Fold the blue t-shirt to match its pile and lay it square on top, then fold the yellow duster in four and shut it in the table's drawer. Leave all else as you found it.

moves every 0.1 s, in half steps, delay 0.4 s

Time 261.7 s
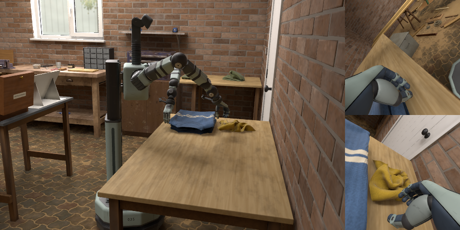C515 R582635738500600501585499553039t512514604i518565605m503565605r489566602e511543701 L494651762500600500523500597003t513468604i518452606m503452606r489452602e511564843

hold
L486494508
L475488514t500501500r500499500
L478480518
L490474520498500502500t500502500i500499500m500499500r500499500e495488527
L501462525t500503500i500497500m500498500r500498500e491480537
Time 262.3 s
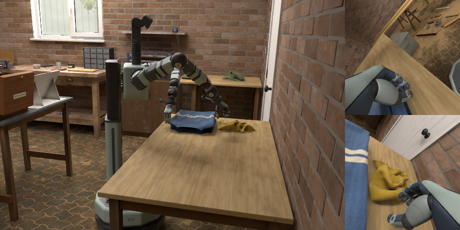C515 R582635738500600501585499553039t512514604i518565605m503565605r489566602e511543701 L495651761500600500522500597003t513468604i518452606m503452606r489452602e511564843

R500498502 L506452530500498500500t500501500i500499500m500499500r500499500e486468540
L509450536500496500500t500504500i500496500m500496500r500496500
L512452541500494500500t500501500i500499500m500498500r500499500
L518460542500494500500t500504500i500496500m500496500r500496500
L522470545500494500500t500501500i500499500m500499500r500499500
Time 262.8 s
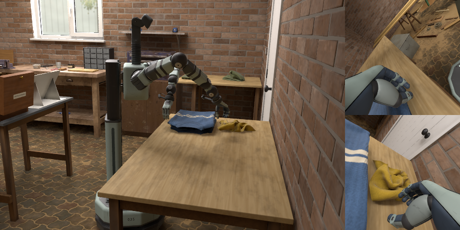C515 R582635738500600501585499553039t512514604i518565605m503565605r489566602e511543701 L492644767500600499522501598007t513471604i518451606m503451606r489450602e509560849

L525476548500494500500t500504500i500496500m500496500r500496500
L529476548500492500500t500501500i500499500m500499500r500499500
L534478547500492500500t500504500i500496500m500496500r500496500
L538480548500490500500t500501500i500499500m500499500r500499500
L542482549500490500500t500504500i500496500m500496500r500496500
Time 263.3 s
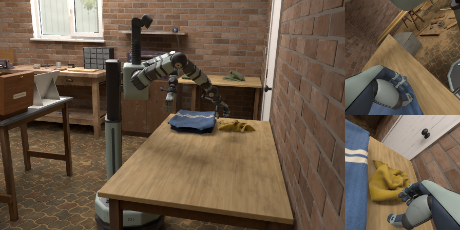C515 R582635738500600501585499553039t512514604i518565605m503565605r489566602e511543701 L497633778500600499517501599014t512474604i518447606m503447606r489447602e503551862

L543486549500490500500t500501500i500499500m500499500r500499500e476504538
L544490547502490500500t500504500i500496500m500496500r500496500e479506533
L542492545502490500500t500501500i500499500m500499500r500499500
L541492541500490500500t500504500i500496500m500496500r500496500
L538494538500492498500t500501500i500499500m500500499r500499500
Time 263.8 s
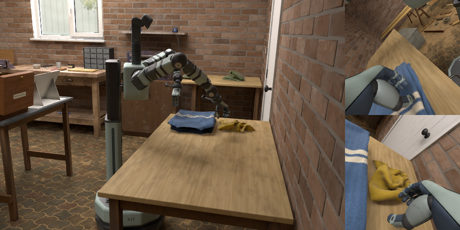C515 R582635738500600501585499553039t512514604i518565605m503565605r489566602e511543701 L508628791500600499508501600022t512478604i518443606m503443606r489443602e496548875

L532496533500492498500t500504500i500496500m500497500r500496500
L526498525500494500500m500497500
L513500515500496500500
hold
hold
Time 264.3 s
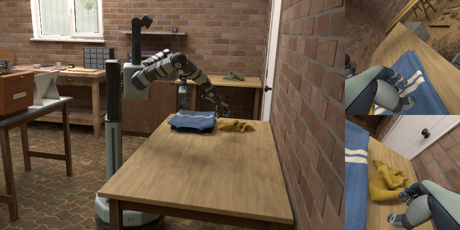C515 R582635738500600501585499553039t512514604i518565605m503565605r489566602e511543701 L520626802500600500499500600028t512481604i518440606m503440605r489439602e490549882

Lt501501500
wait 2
R498498500500498500500 L487498491502504500500t500499500i500501500m500501500r500501500
R496498499500496500500 L475500481504508501500i500503500m500502500r500502500
R496500497498492500500 L467502471504510499500t500497500m500501500
R496500497498490500500i500499500m500499500r500499500 L464502467506510499500t500490498i500506498m500503499r500504500
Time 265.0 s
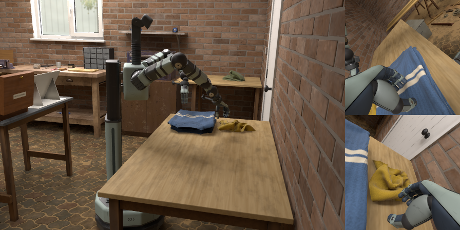C515 R582635738500600501585499553039t512514604i518565605m503565605r489566602e511543701 L523626805500600500497500600034t513484604i518437606m503437605r489436602e489550884

R496500497500488500500 L461504462508512500500t500498500i500502500m500503500r500503500
R497500495500486500500t500501500 L457506459508512500500t500497500i500503500m500502500r500504500
R497502495500482500500 L454508454510512500500t501488497i500508498m500504499e528494452
R497502495500482500500i500499500 L452512452511512498500t500500501i500502500m500502500r500503500
R497504495500480500500 L453516450513512498500t500502500m501500500r500503500
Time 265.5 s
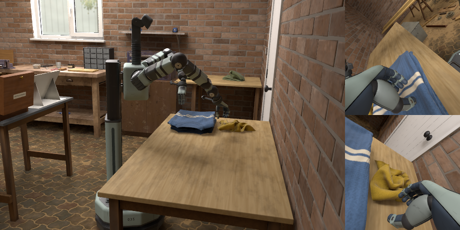C515 R582635738500600500582500557039t512514604i518565605m503565605r489566602e511543700 L517627799500600503504497600028t513480604i518441605m503439605r489439602e492547879

R497504495500478500500t500501500m500499500r500499500 L453516450513510498500t500497499i500502500m500502500r500504500
R496504497500476500500 L455516449515508497500t500501500i500500501m500501500r500501500
R496506497498474500500 L457518447515506497500t500499501i500503500m500504500r500504500
R495508495498470500500 L458520443517504495500t499500501i500503500m500504500
R491510496500468500500 L460524443519504496500t500498501i500505500m500504500r500505500
